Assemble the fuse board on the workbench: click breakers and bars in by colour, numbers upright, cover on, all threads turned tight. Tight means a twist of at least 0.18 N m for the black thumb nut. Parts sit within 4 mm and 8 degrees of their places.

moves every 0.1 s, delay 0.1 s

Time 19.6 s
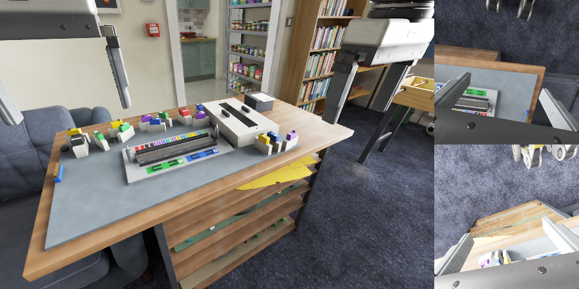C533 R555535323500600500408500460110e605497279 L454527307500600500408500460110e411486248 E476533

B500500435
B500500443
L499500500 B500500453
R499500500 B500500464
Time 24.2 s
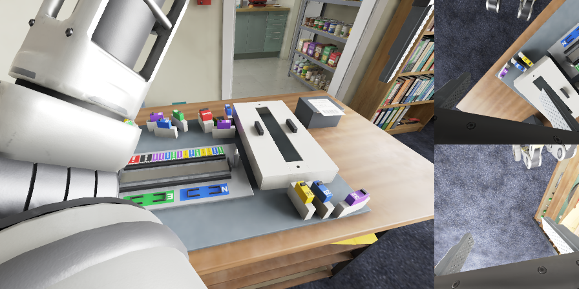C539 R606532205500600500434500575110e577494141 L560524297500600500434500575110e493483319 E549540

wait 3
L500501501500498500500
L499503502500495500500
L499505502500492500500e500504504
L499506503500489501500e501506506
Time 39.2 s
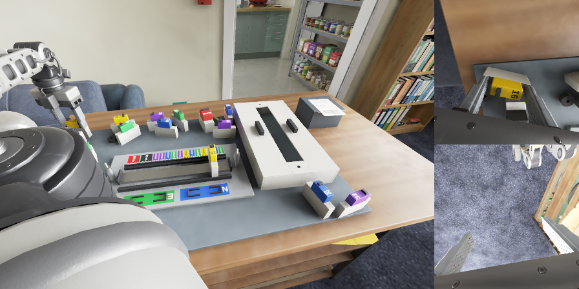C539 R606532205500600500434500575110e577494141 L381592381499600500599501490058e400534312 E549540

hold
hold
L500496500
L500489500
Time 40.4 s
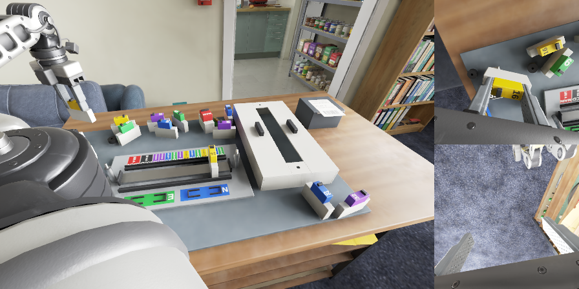C539 R606533205500600500434500575110e577494141 L399572375499600500595501469042e397532305 E549540

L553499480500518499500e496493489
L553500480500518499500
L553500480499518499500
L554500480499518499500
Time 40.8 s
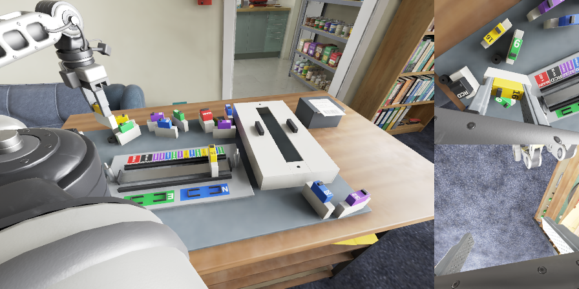C539 R606532205500600500434500575110e577494141 L421571366499600501584501445042e395528300 E549540

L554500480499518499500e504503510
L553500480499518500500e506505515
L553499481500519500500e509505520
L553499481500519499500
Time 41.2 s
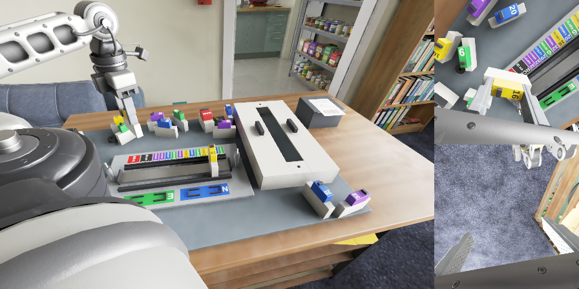C539 R606532205500600500434500575110e577494141 L443571358499600500566501425042e396529304 E549540

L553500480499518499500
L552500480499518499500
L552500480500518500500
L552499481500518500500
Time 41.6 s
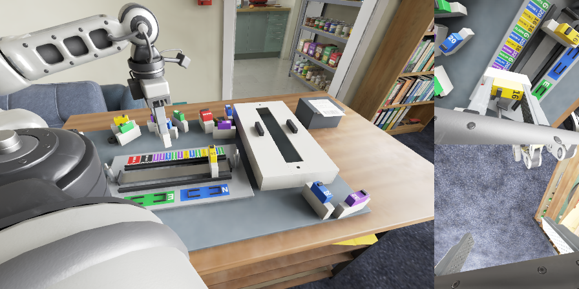C539 R606533205500600500434500575110e577494141 L463571350499600500546500411042e402530315 E549540

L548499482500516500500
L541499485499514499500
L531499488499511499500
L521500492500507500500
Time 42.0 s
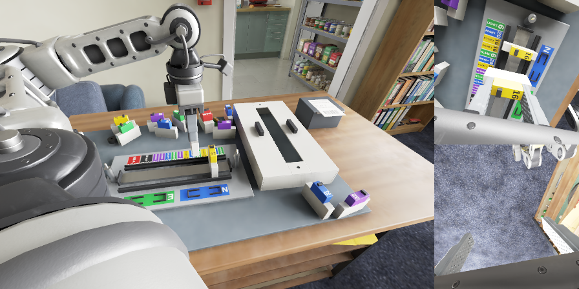C539 R606533205500600500434500575110e577494141 L485570342499600500521500402042e415532329 E549540

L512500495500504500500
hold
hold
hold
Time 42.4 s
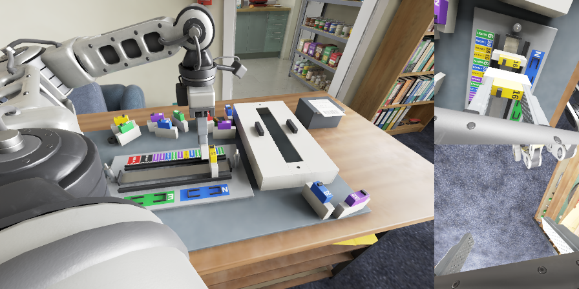C539 R606533205500600500434500575110e577494141 L489570340499600500516500401042e420533333 E549540

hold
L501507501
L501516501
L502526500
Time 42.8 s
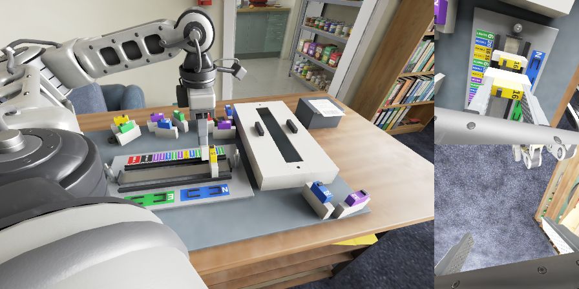C539 R606533205500600500434500575110e577494141 L490573341499600500516500401042e420533333 E549540

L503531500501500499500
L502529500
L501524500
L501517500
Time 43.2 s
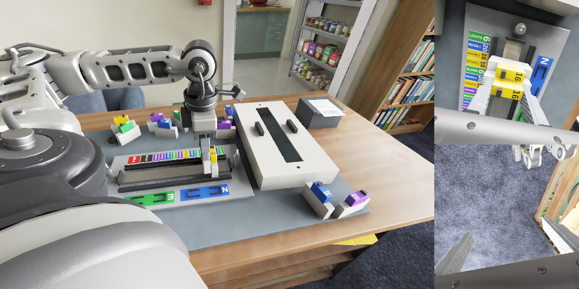C539 R606533205500600500434500575110e577494141 L490583341500600500516500401042e419534332 E549540

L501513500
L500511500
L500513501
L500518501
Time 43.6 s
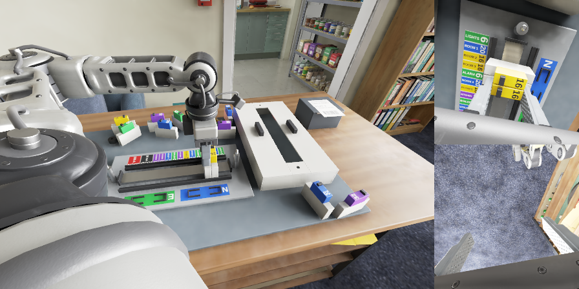C539 R606533205500600500434500575110e577494141 L491588341500600501516501401042e419534333 E549540

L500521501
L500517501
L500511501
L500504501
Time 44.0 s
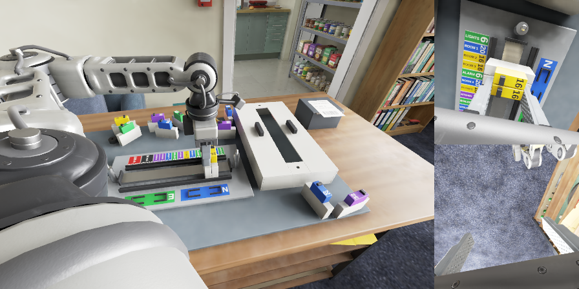C539 R606533205500600500434500575110e577494141 L491588341500600501516501401042e419534333 E549540

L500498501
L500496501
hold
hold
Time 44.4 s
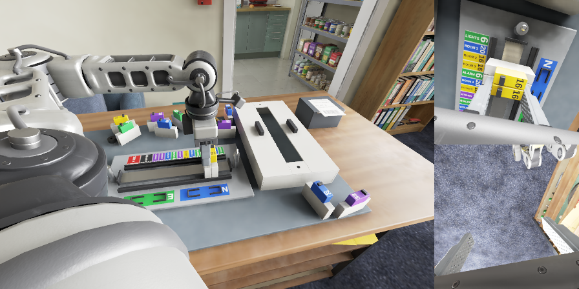C540 R606533205500600500434500575110e577494141 L491588340500600501516501401042e419534332 E549540

hold
L500496501500500500513
hold
hold
hold
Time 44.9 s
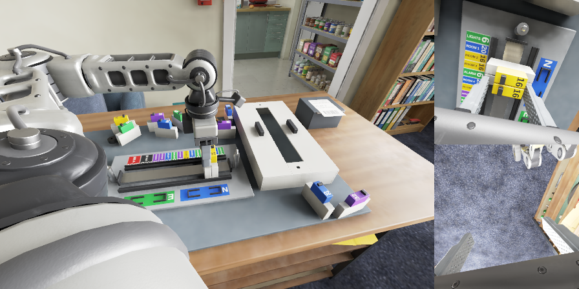C539 R606533205500600500434500575110e577494141 L491587341500600501516501401055e419534332 E549540

L500499500
L500493500
L500484500
L500473501500498500500
L501467503500495500500
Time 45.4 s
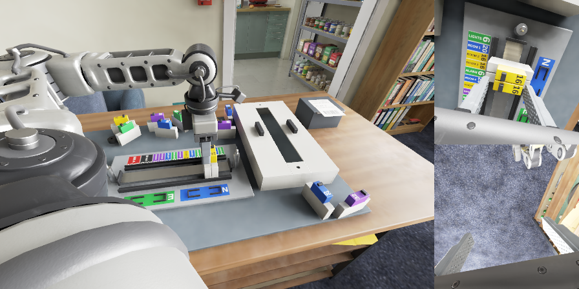C539 R606533205500600500434500575110e577494141 L491584341500600501516501401055e419534332 E549540

L502471507500489500500
L503480511500484500500
L504490513500482500500
L504496514500481500500
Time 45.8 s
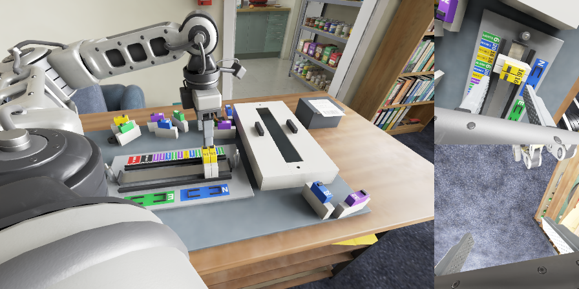C539 R606533205500600500434500575110e577494141 L491572344500600501531501405055e422534334 E549540

L504499514500480500500
L504500514500480500500
L504501513500481500500
L504501513500481500500
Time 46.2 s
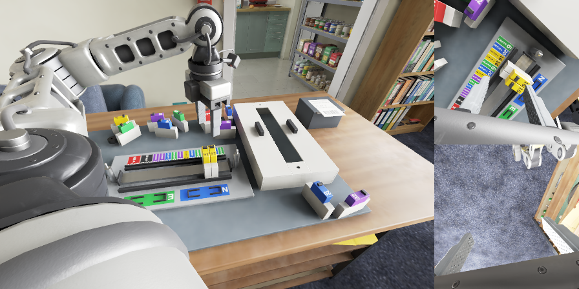C539 R606533205500600500434500575110e577494141 L493571349500600500557500418055e425534336 E549540

L504501514500481500500
L504501514500481500500
L503502514500480500500
L503503513500480500500
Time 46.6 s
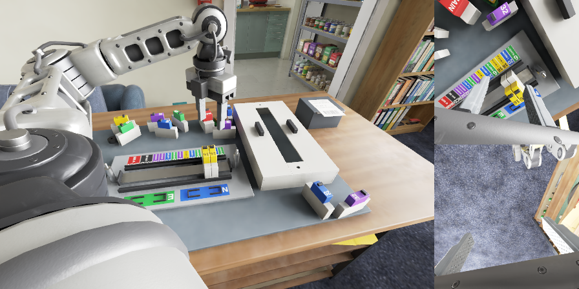C539 R606533205500600500434500575110e577494141 L495571355500600500575500434055e428535338 E549540

L504503513501481500500
L504503514501481500500
Re499500500 L504503514500481500500e506498503
L504503513500481500500
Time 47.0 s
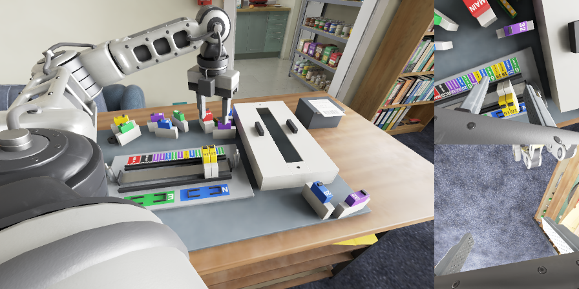C539 R606533205500600500434500575110e577494141 L496572360500600500591500459055e430536339 E549540

L504503513500481500500
L504504513500480500500
L504503514500480500500
L504503514501481500500
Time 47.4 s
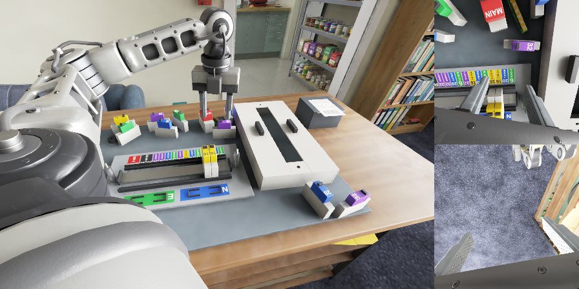C539 R606532205500600500434500575110e577494141 L498574367500600500600500490055e433536341 E549540

L504503514501481500500
L503503514500481499500
L504503513500481499500
L504503513500481500500
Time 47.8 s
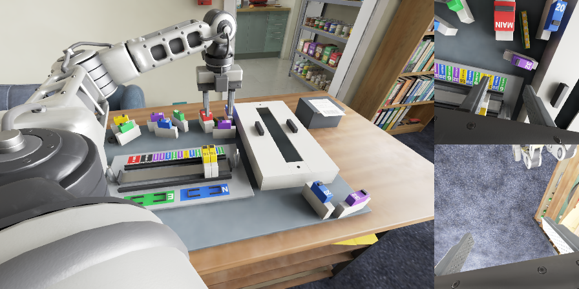C539 R606532205500600500434500575110e577494141 L500575373500600500598500519055e436536342 E549540

L504503514500480500500
L504503514500480500500
L504503513501481500500
L503503513501481500500
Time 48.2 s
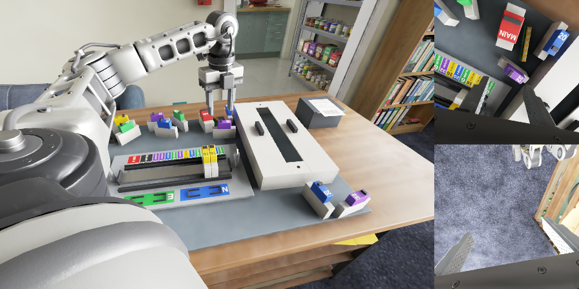C539 R606532205500600500434500575110e577494141 L501576378500600500590500544055e440537343 E549540

L503504514500481500500
L504504514500481500500
L504503513500481500500
L504503513500480500500
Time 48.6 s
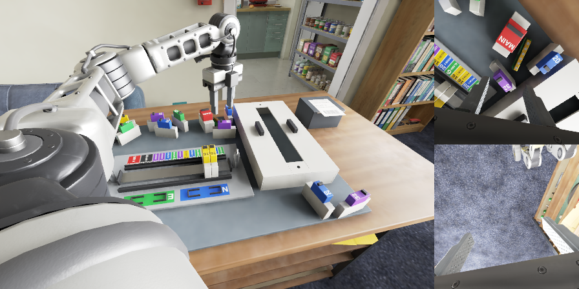C539 R606532205500600500434500575110e577494141 L503578384500600500572500570055e445538345 E549540

L504503514500480500500
L504503514500481500500
L504503514501481500500
L504503513501481500500
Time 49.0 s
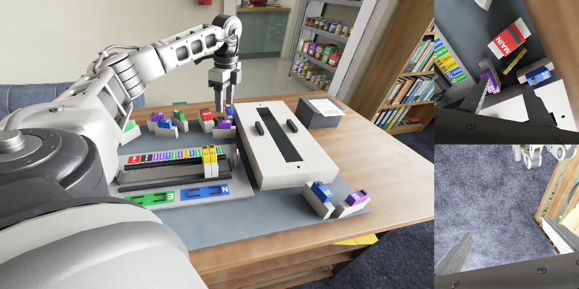C539 R606532205500600500434500575110e577494141 L504579390500600500548500588055e450538346 E549540

L504503513500481500500
L504503514500481500500
L504503514500480500500
L503503514500480500500
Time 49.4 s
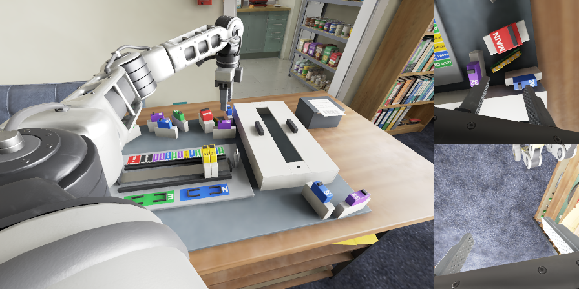C539 R606532205500600500434500575110e577494141 L506580395500600500525500597055e455538347 E549540

L503503513500481500500
L504503513501482500500
L503503511501485500500
L502502508500489500500
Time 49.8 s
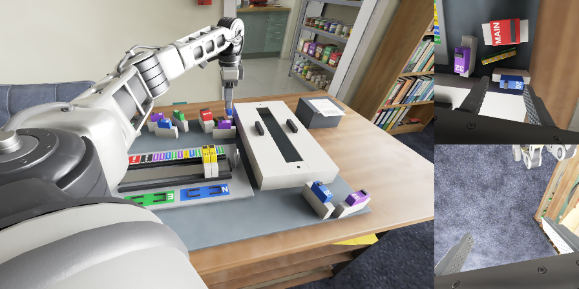C539 R606532205500600500434500575110e577494141 L508582402500600500493500600055e462538347 E549540

L501501504500494500500
hold
hold
hold
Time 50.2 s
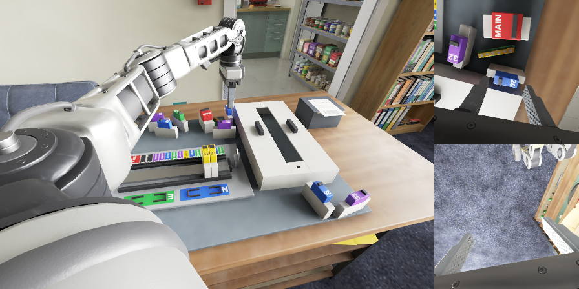C539 R606532205500600500434500575110e577494141 L508582404500600500482500598055e465538347 E549540

hold
hold
hold
L499500500
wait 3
L500506500
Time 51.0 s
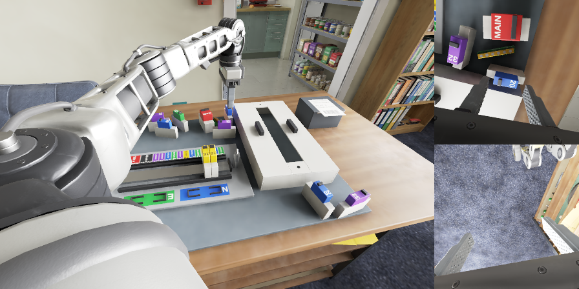C539 R606532205500600500434500575110e577494141 L508582404500600500482500598055e465538347 E549540

L500512500
L500518500
L501519500
L500517499
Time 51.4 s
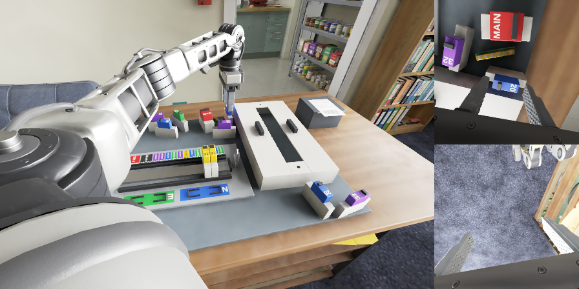C539 R606532205500600500434500575110e577494141 L508587404500600500482500598055e464540347 E549540

L500512499
L500506500
hold
hold
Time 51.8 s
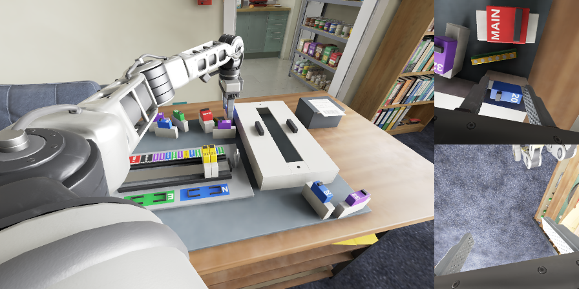C539 R606532205500600500434500575110e577494141 L508592404500600500482500598055e464542347 E549540

L500500500500500500474
hold
hold
hold
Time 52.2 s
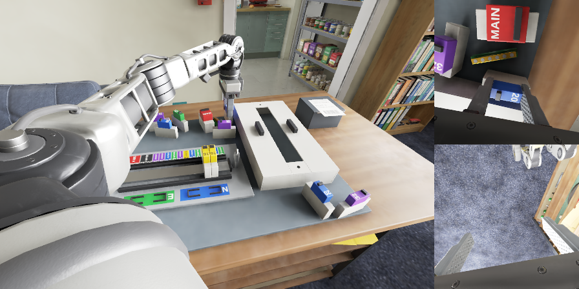C539 R606532205500600500434500575110e577494141 L508592404500600500482500598042e464542347 E549540

L500499500
L500493499500501500500
L500485498500503500500
L499476495500508500500
L499470491500512500500e492486502
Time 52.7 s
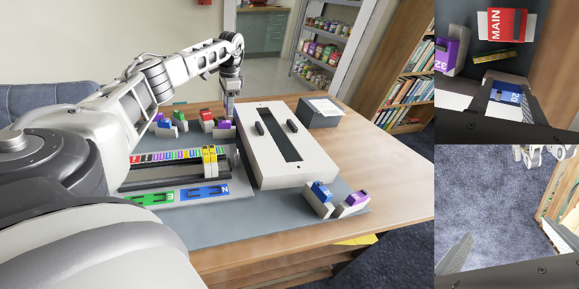C539 R606532205500600500434500575110e577494141 L508589403500600500484500599042e464541347 E549540

L499468488500516500500
L498470487500518500500
L499477487500519500500
L499484488500519500500
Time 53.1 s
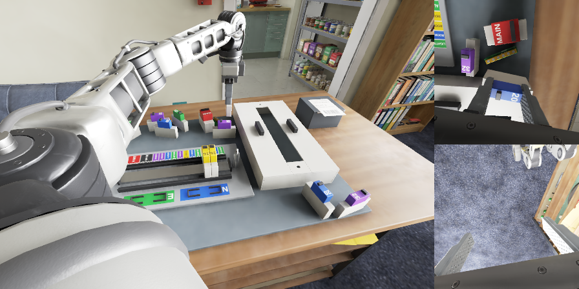C539 R606532205500600500434500575110e577494141 L508578400500600501503499600042e459536347 E549540

L499490488499519500500
L499494487499519500500
L499496487500519500500
L498497487500518500500
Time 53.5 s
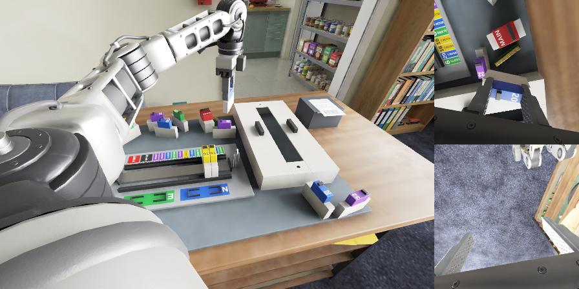C539 R606532205500600500434500575110e577494141 L507571393500600500534500594042e455535347 E549540

L499498487500518500500
L499499487500519500500
L499499487500519500500
L498499487499519500500
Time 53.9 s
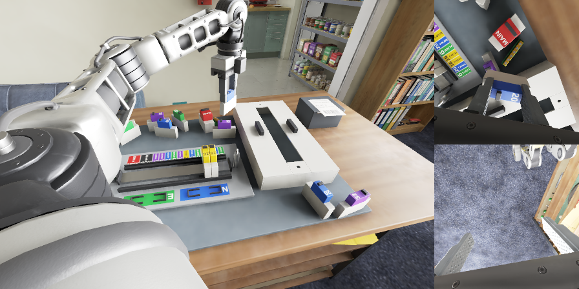C539 R606532205500600500434500575110e577494141 L507571388500600501559499581042e451535346 E549540

L499499487499519500500
L499499488500518500500
L499498488500518500500
L499498487500519500500
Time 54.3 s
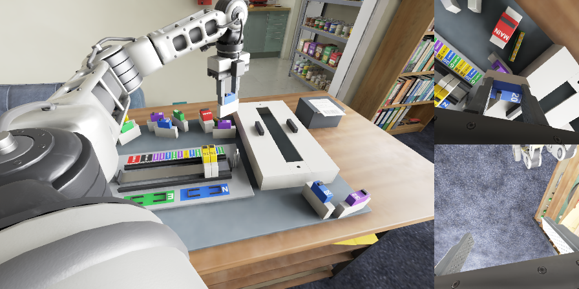C539 R606532205500600500434500575110e577494141 L506570383500600500577500564042e448535345 E549540

L499499487500519500500
L498499487500519500500
L498498487500519500500
L499498487500518500500
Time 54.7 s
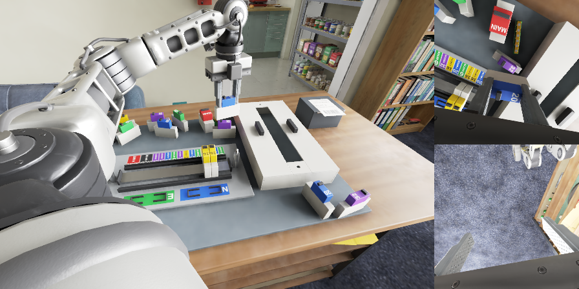C539 R606532205500600500434500575110e577494141 L506570377500600500593500537042e444535345 E549540

L499499488500518500500
L499499488500519500500
L499499487500519500500
L499498487499519500500
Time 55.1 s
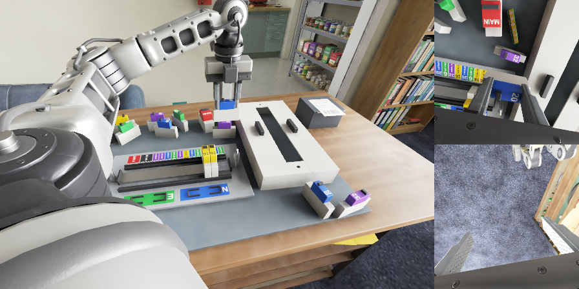C539 R606532205500600500434500575110e577494141 L505569372500600501600500510042e442535344 E549540

L499498487499519500500
L499499487500518500500
L498499487500518500500
L498499487500519500500
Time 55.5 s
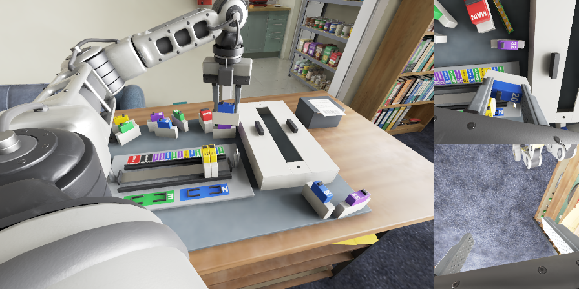C539 R606532205500600500434500575110e577494141 L505569366500600500598500482042e440535343 E549540

L499498488500519500500
L499498488500519500500
L499499487500519500500
L499499487500519500500
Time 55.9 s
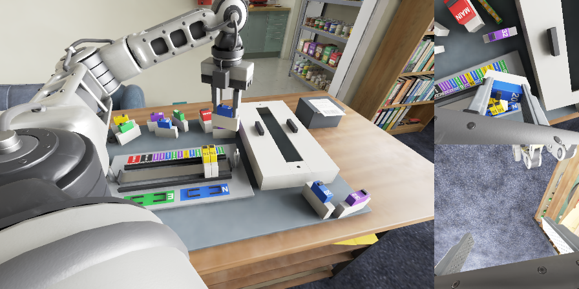C539 R606532205500600500434500575110e577494141 L504568361500600500589500455042e438535343 E549540

L499498487500518500500
L499498487500518500500
L498499487500519500500e496496499
L498499487500519500500
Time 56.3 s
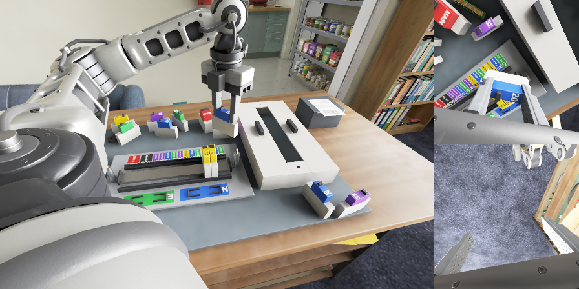C539 R606532205500600500434500575110e577494141 L504568355500600500573500432042e436535342 E549540

L499499487500519500500
L499499488500518500500
L499500488499518500500
L499501487499519500500
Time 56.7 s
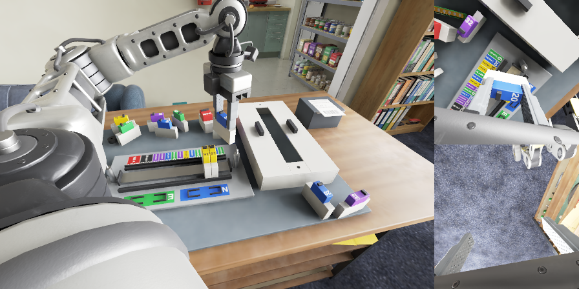C539 R606533205500600500434500575110e577494141 L503568350500600501552500414042e435535341 E549540

L499503487500519500500
L499504488500518500500
L499505490500514500500
L499504493500510500500
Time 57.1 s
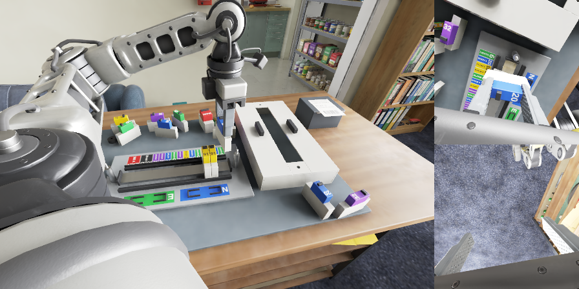C539 R606533205500600500434500575110e577494141 L503569344500600500526500403042e433535341 E549540

L499502496500506500500
hold
L500500500
hold
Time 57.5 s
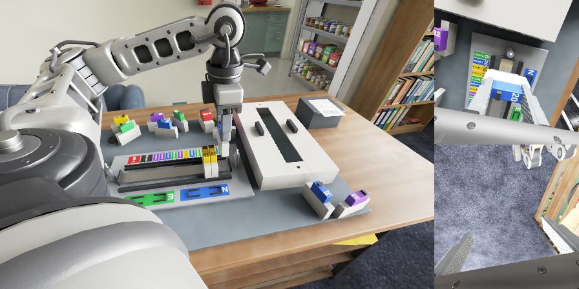C539 R606533205500600500434500575110e577494141 L502570342500600500516500401042e433535340 E549540

L500501500
L500506500
L499512500
L497521500
L497528500
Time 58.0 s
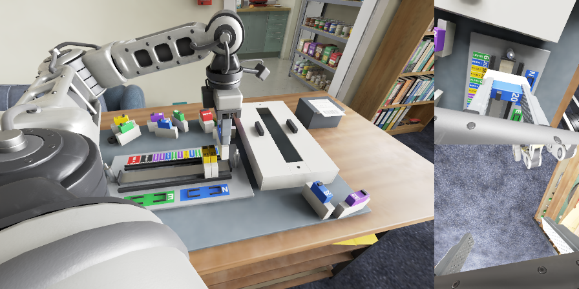C539 R606533205500600500434500575110e577494141 L502573342500600500516500401042e432536340 E549540

L497528500
L497525500
L499519500
L500514500
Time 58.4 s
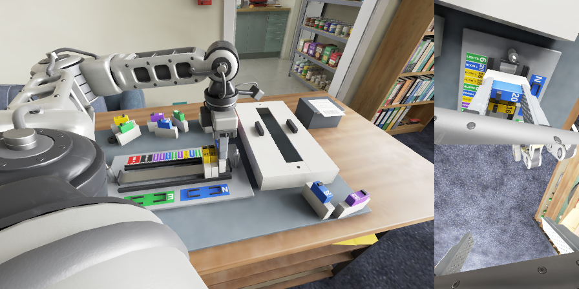C539 R606533205500600500434500575110e577494141 L501585342500600500516500401042e429537339 E549540

L500511500
L500510500
L501511501
L501516501
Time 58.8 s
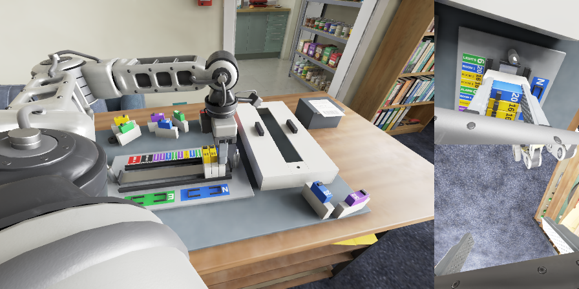C539 R606533205500600500434500575110e577494141 L501588342500600500516500401042e429538339 E549540

L501520501
L500522501
L501518501
L501511501
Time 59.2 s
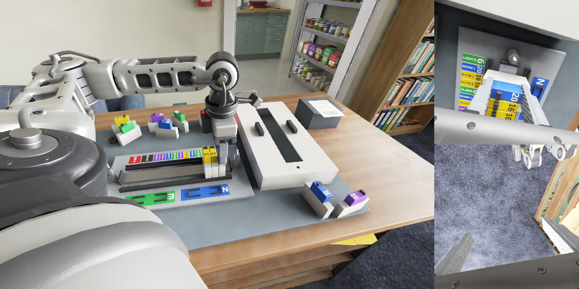C539 R606533205500600501434500575110e577494142 L501588343500600500516500401042e429538340 E549540

L501504501
L501498501
L501496501
L501496501501500500500
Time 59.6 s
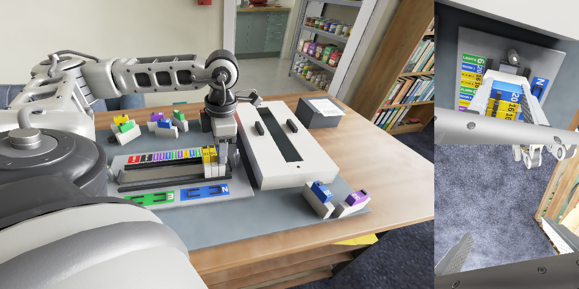C540 R606532205500600500434500575110e577494141 L501588342500600500516500401042e429538338 E549540

hold
hold
L501496501501500500513
hold
hold
